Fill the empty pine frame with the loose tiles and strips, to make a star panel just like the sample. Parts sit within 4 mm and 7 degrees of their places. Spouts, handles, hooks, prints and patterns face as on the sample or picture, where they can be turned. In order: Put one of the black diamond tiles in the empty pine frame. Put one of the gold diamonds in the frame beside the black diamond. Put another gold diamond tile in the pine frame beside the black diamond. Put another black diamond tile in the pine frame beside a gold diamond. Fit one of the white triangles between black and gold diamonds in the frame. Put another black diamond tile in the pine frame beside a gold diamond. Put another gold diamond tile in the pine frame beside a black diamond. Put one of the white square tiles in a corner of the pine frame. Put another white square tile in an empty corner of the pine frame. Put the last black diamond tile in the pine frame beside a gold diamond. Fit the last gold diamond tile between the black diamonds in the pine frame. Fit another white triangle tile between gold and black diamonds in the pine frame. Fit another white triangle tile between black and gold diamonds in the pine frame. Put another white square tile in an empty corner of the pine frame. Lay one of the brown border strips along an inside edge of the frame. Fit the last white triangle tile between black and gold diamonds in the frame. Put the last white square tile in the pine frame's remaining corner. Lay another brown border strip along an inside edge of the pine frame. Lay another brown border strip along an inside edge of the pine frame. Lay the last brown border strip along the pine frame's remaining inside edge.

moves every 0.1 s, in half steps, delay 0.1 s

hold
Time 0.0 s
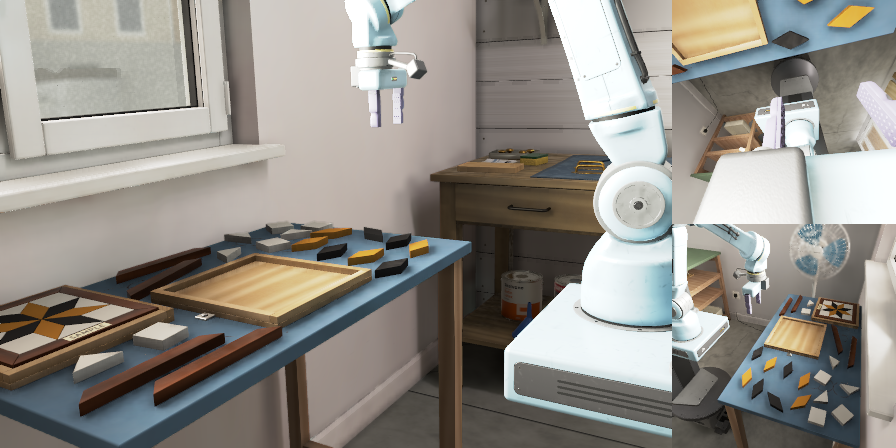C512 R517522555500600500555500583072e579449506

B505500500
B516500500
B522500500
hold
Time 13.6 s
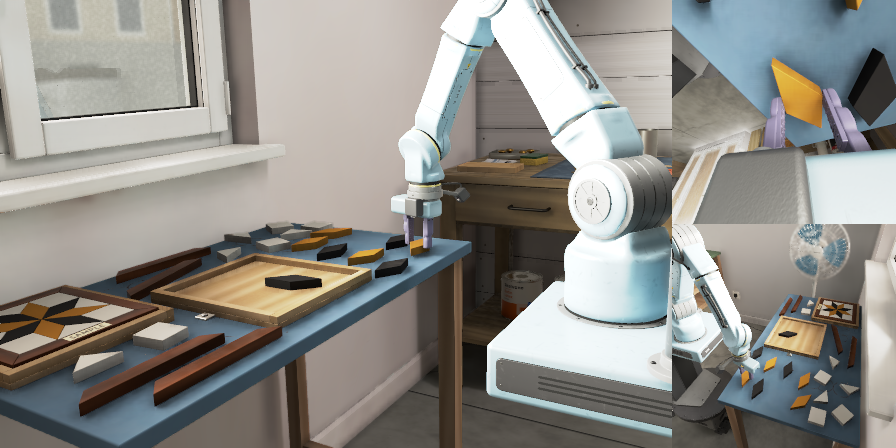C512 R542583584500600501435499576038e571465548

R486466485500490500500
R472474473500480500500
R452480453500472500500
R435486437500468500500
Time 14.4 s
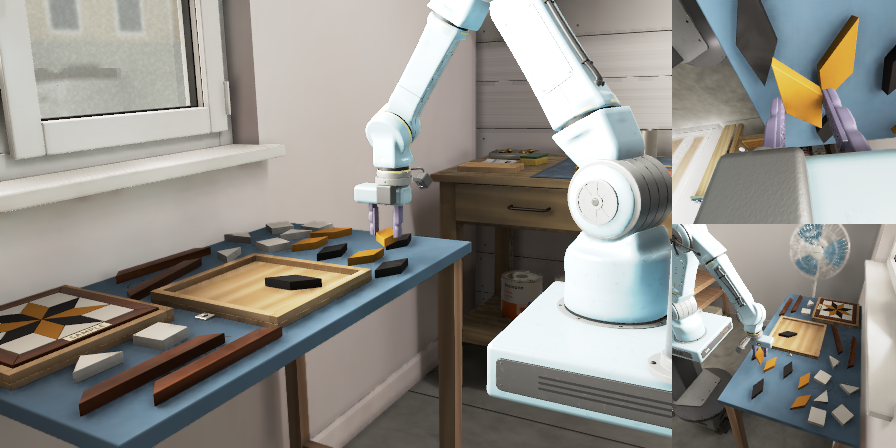C512 R521576564500600501412499548038e563461537

R419500423500466500500
R421500424500466500500
R421500424500466500500
R417500423498466501500
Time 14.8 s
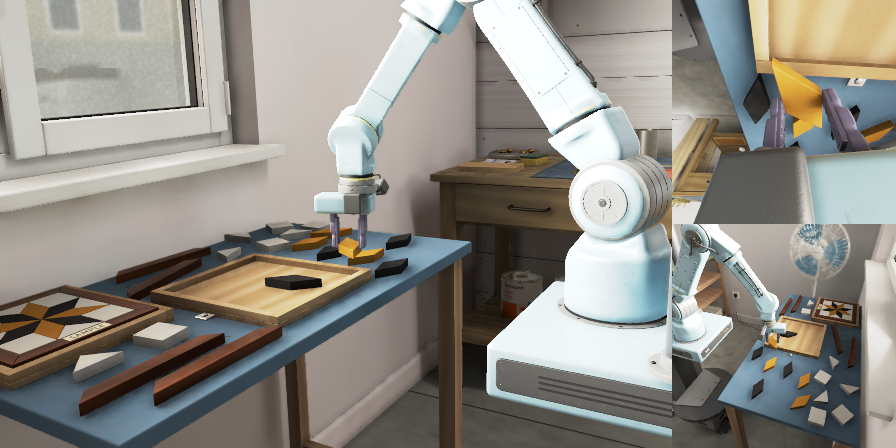C512 R503576547500600501403500523038e553464531

R417502425499466502500
R420504429501466502500
R428506435500468500500
R439510446500468500500e457524481
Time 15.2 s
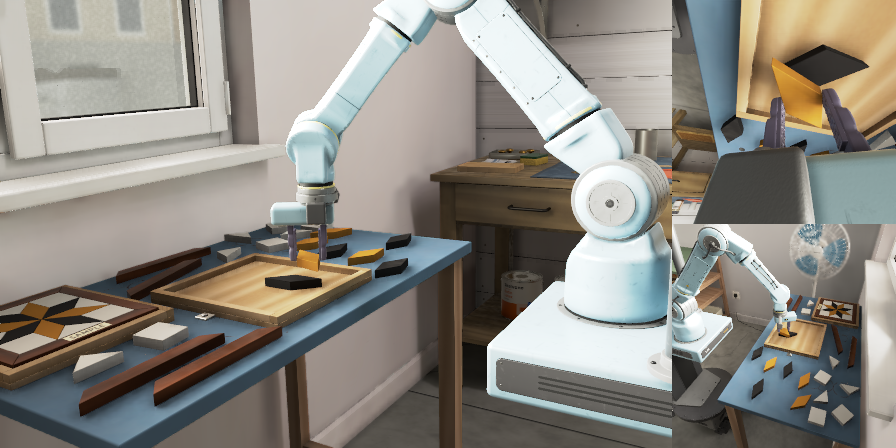C512 R485576531499600501400499497038e542469527

R459510464501476502500
R475510478500484500500
R490506492498492501500
hold
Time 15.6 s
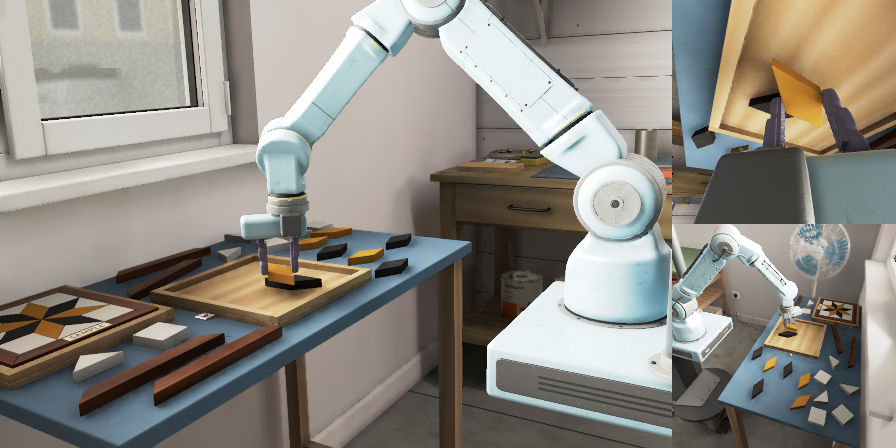C512 R477578524499600500402500481038e537473526

hold
hold
hold
R501510502
R499520502498498501500
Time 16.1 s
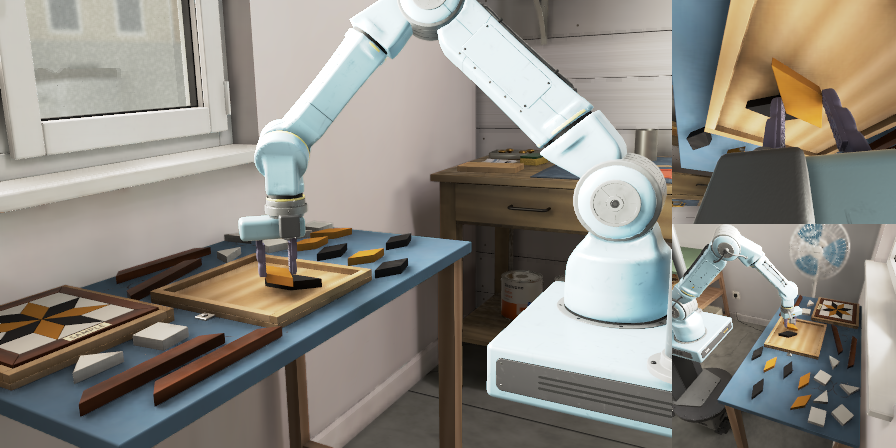C512 R477579524499600500402499481038e537473526

R501524502
R503522503
R503516503
R502510501500500500510
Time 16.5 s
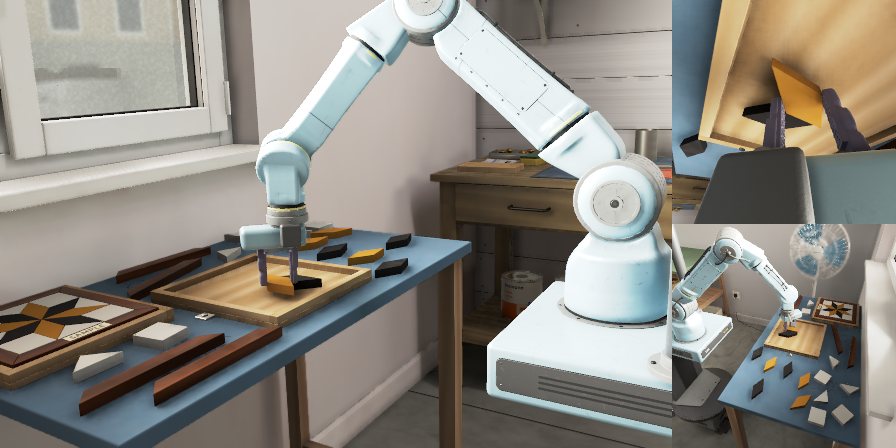C512 R477584525499600499402499480038e535475527

R502504499500500500505
hold
hold
hold
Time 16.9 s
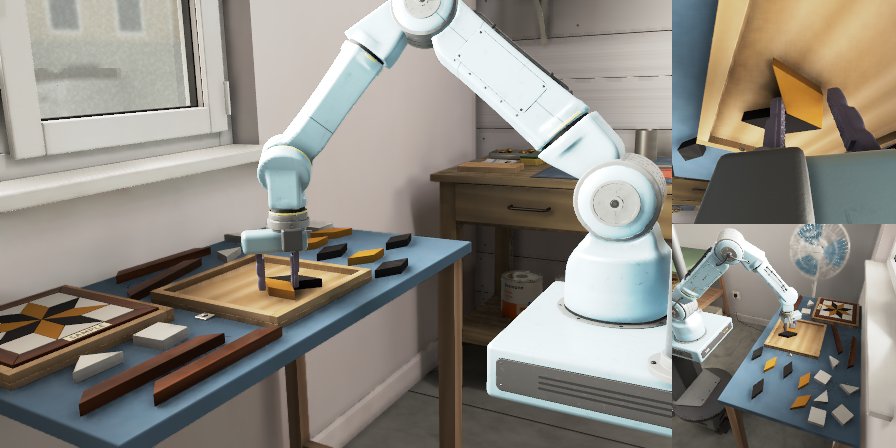C512 R477584525499600499402499480043e535476528

hold
R498484501
R501472504500502500500
R513470515500508500500
R527474532500516500506
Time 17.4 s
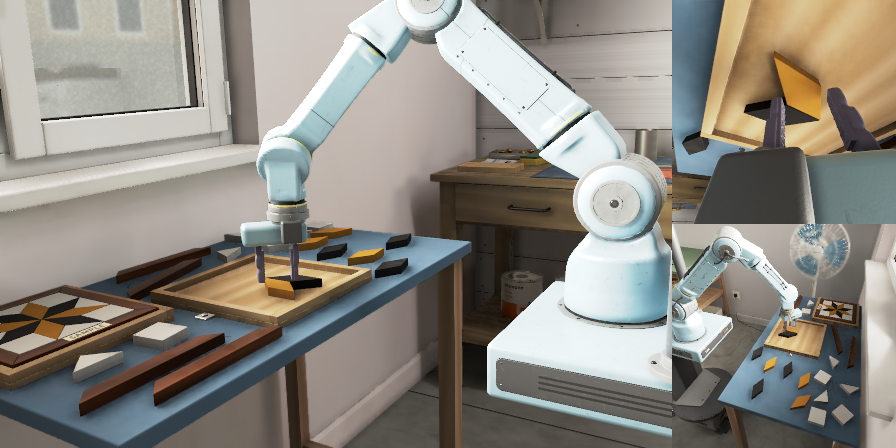C512 R478580526499600499402499482043e538473528

R544480554502524499500
R557488571502528499500
R566494581500528500500
R570498589499528498500
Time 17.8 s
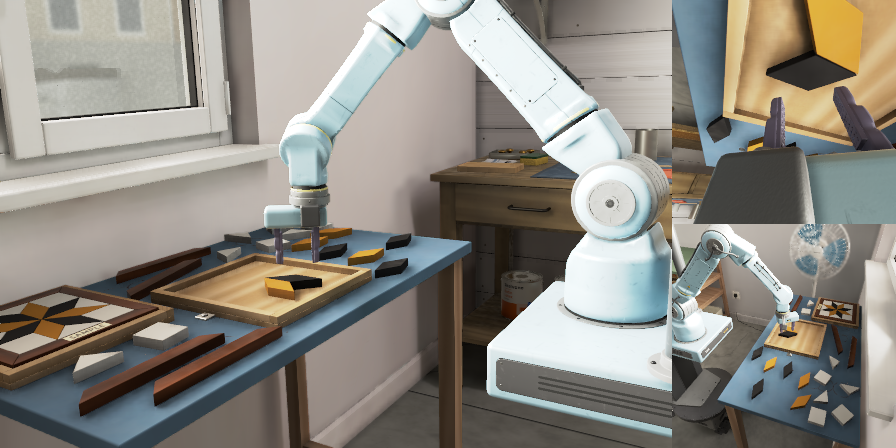C512 R490577540499600500400499502049e547468532

R568500587499528498500
R568500587500528500500
R570502589500528500500
R568508587502528499500
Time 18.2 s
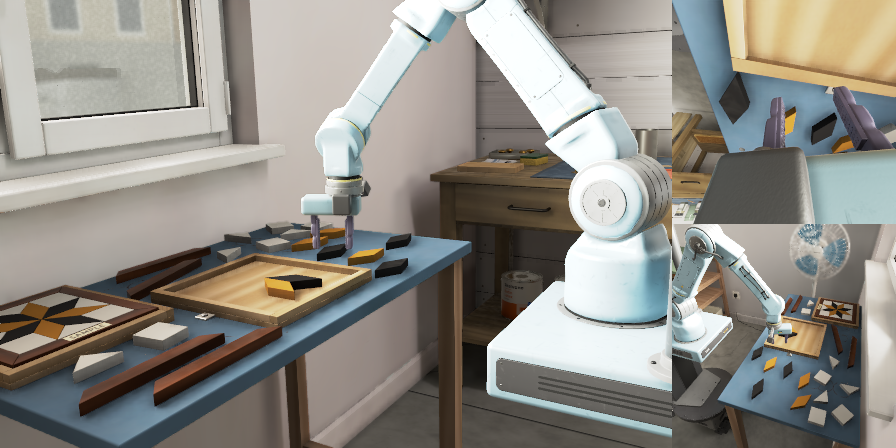C512 R507577562499600500403499526049e556466539

R559514577501528498500
R551516565499526498500
R533518545500520500500
R520518526500514500500
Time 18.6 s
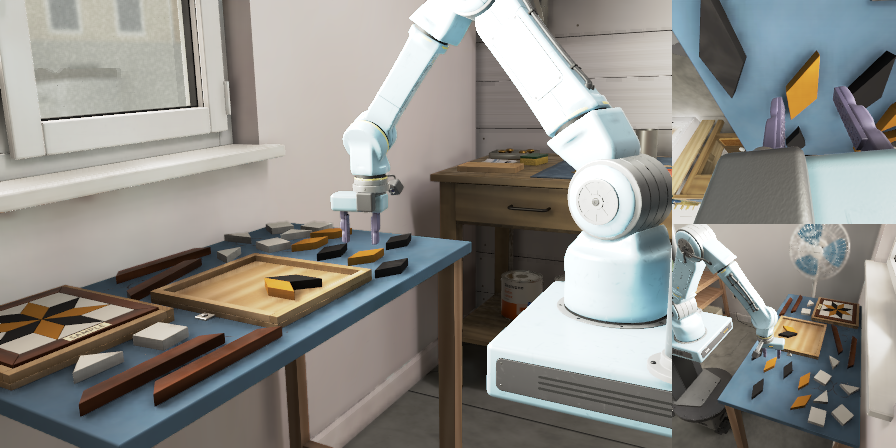C512 R516580574499600500409499541049e561467546

hold
R503504503502502499500
hold
R500500500500500500500
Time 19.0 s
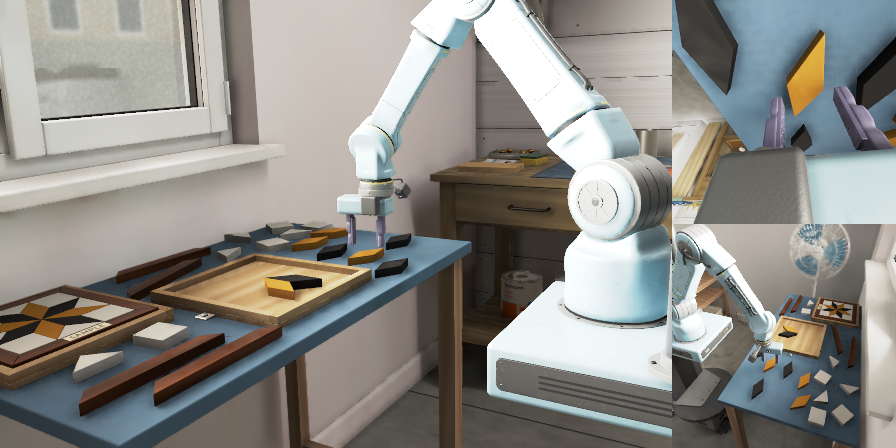C512 R517582575500600501410499544049e560468546

hold
hold
R500510500
R501520502
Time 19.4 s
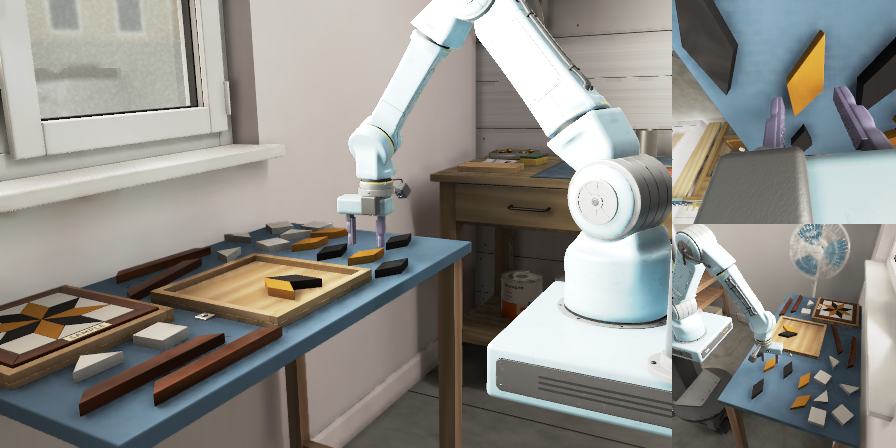C512 R517582575500600501410499544049e560468547

R499524502
R496520501500500500487
R494512502
hold
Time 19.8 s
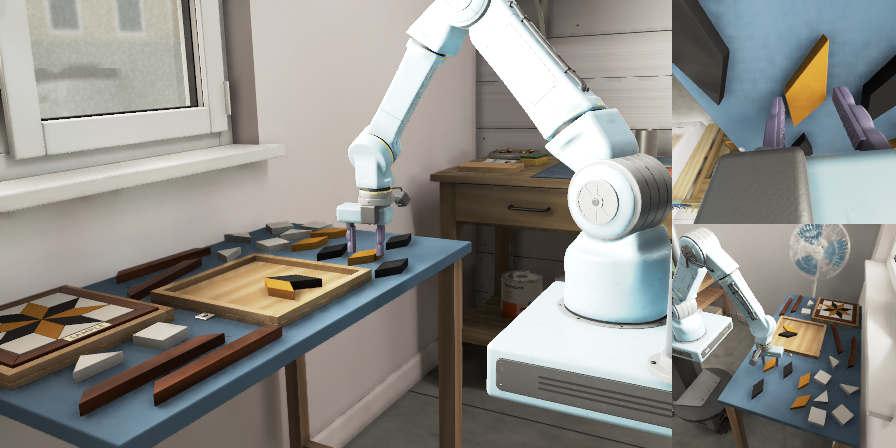C512 R516586575500600500410500544040e558471549

R498500501
R498500501500500500495
hold
hold
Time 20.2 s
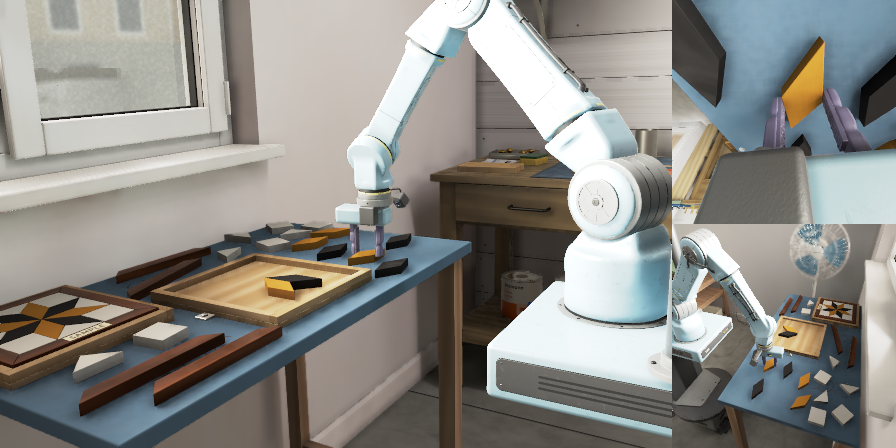C512 R516587576500600501410500544038e558471549

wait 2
R500492500
R500482500
R500468500
R498462499
R486464487500502500500
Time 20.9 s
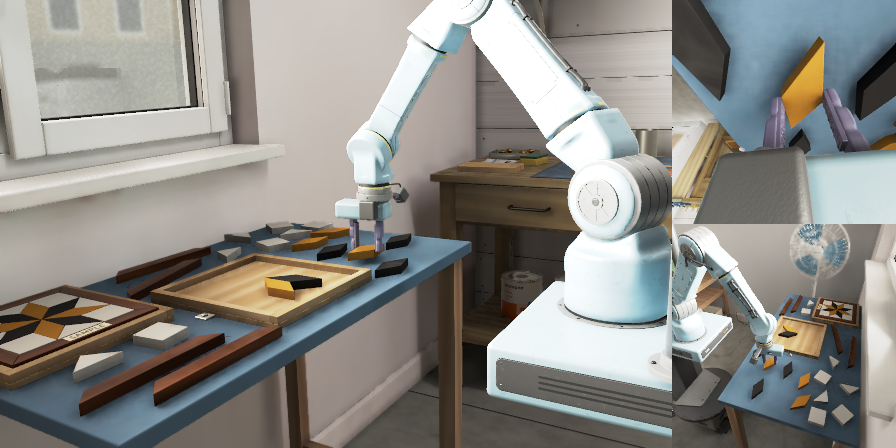C512 R516582575500600501410500544038e561468546

R472474473500504500500
R450482454500506500500
R437488437500506500500
R426494429500506500500e453504457
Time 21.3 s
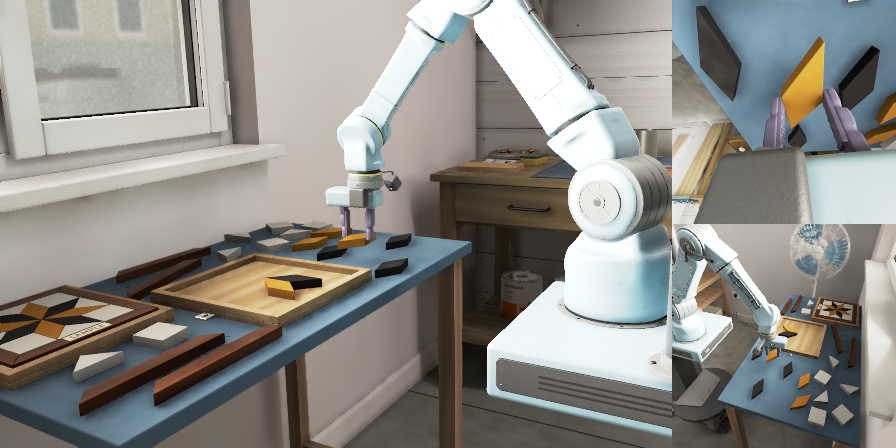C512 R506576566500600501412499547038e556466540

R424498428500506500500
R423502426500508500500
R426504427500508500500
R432506434500506500500
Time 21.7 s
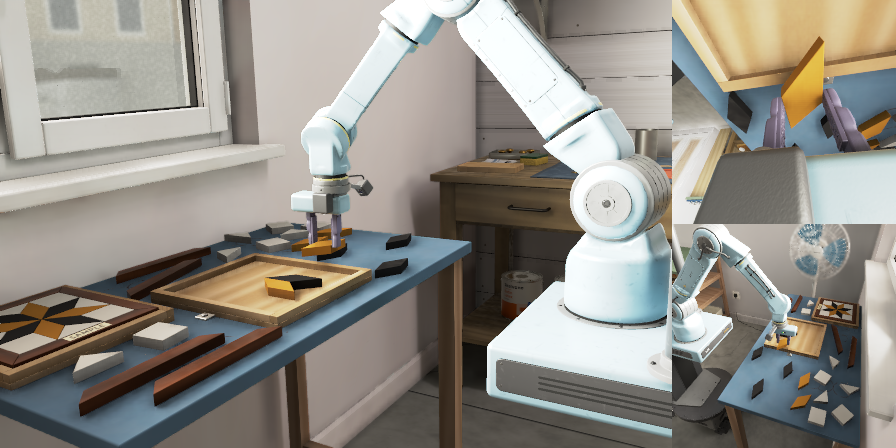C512 R491576552500600501414499552038e545469531

R443510445500506500500
R463510463500506500500
R478510479
R489506491
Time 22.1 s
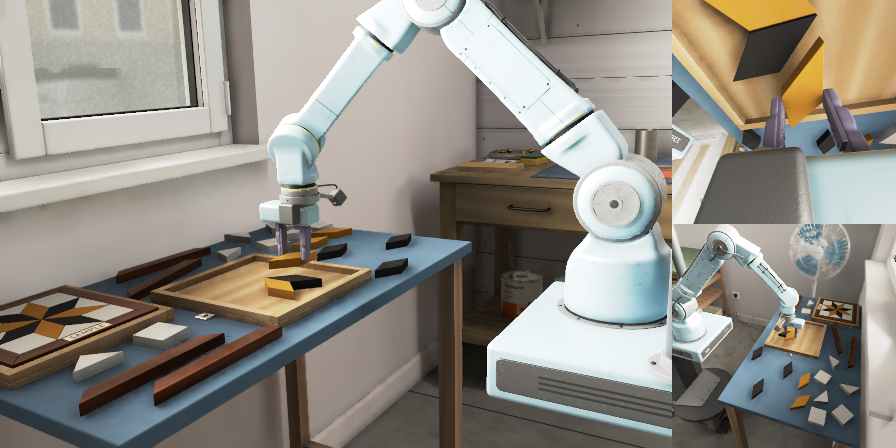C512 R481578541500600501417500555038e538472527

hold
hold
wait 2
R501504502499500502500
R501508502
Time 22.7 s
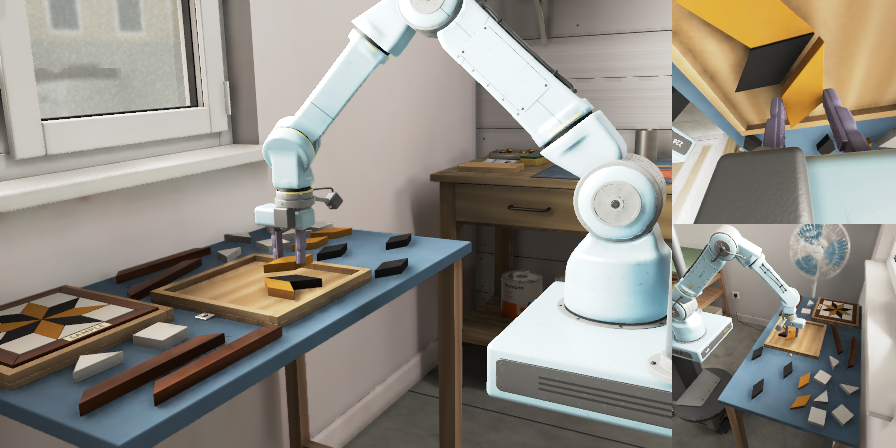C512 R480579541499600501417499555038e538473527

R501512502
R500514500
R501518498
R503520495
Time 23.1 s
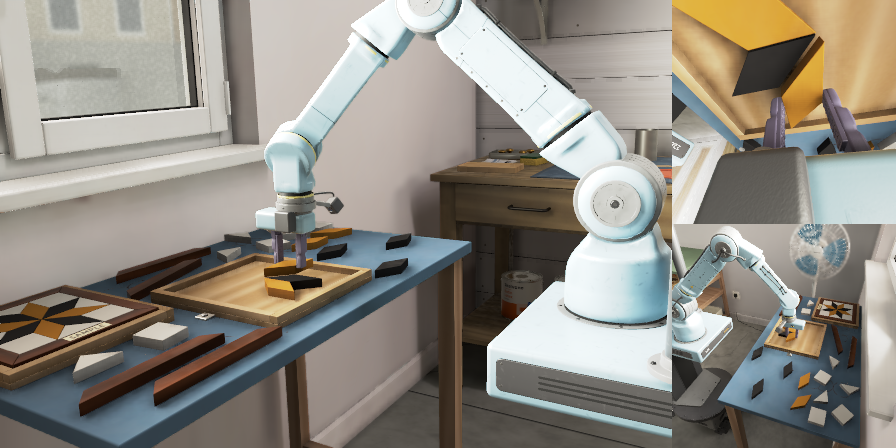C512 R480581541499600500417499555038e537474528

R501514496
R501508498501500502510
R500504500500500500505
hold
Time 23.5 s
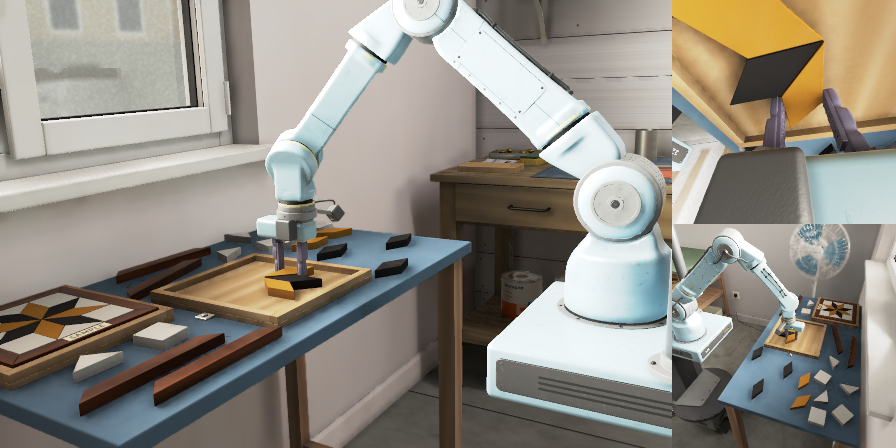C512 R480584540498600500417498555045e536475528

R500500500500500500500
hold
R500500500
hold
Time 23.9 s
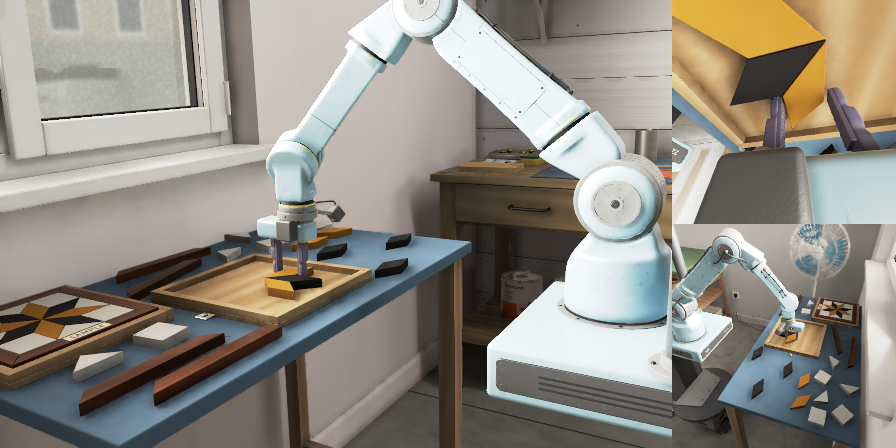C512 R480584540499600500417499555043e536475528

hold
hold
R500486500
R501474502
R509470518500496500500
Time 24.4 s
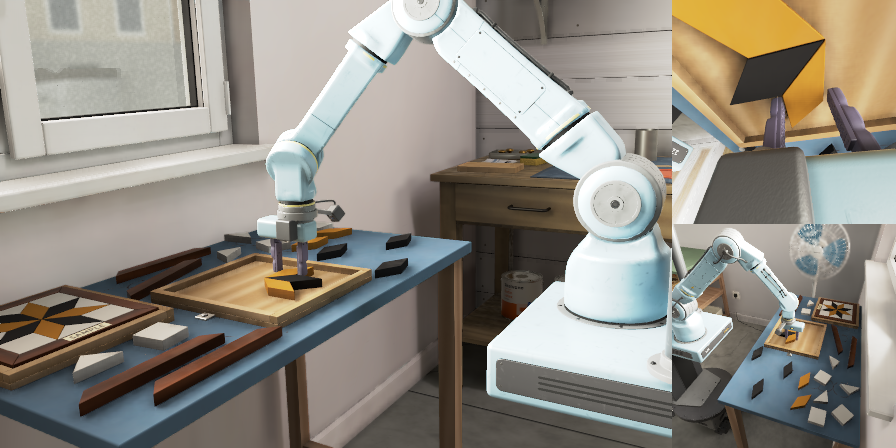C512 R480581540499600500417499555043e537473527

R517474539500490500506
R529480567500488500500
R536488585500486500500
R541494597500484500500
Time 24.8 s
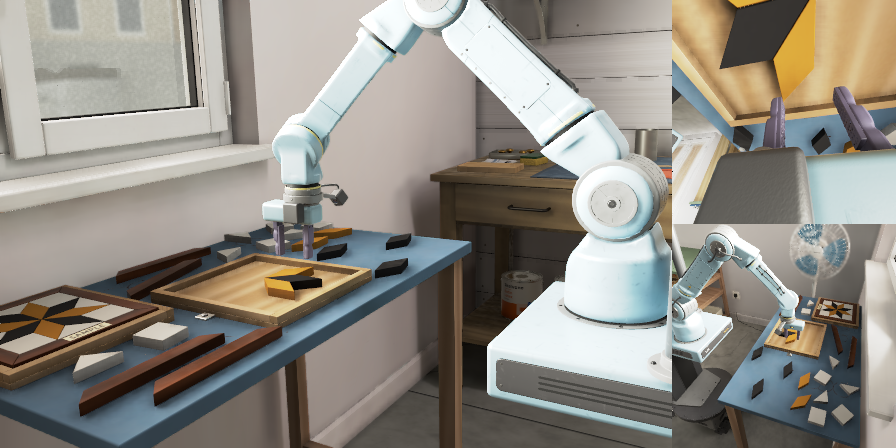C512 R485577551499600500413499549049e544472534

R543498602500484500500
R543502604500484500500
R543506602499484498500
R537512589499484498500
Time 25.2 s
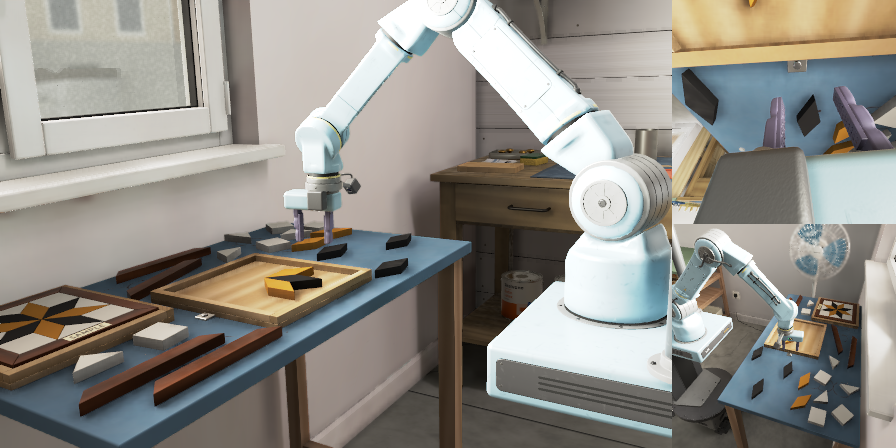C512 R494577573499600500407499538049e551474547

R531516574500486500500
R523520554502488499500
R513518532502492499500
hold
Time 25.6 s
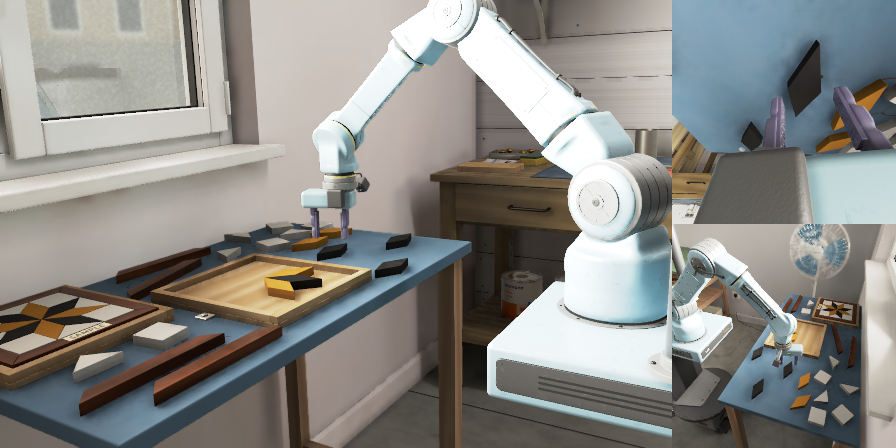C512 R500581587500600500404500529049e554478555

R501502504
hold
hold
hold
R500510500
